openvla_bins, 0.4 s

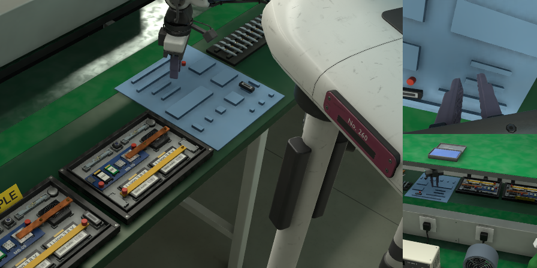R -66 -161 1655, -8 74 66, -16 65 -74, 21. Base. Camera 1040, 7 -74 -67

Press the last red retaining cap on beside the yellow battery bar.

142 93 177 125 158 156 48 128 128 128
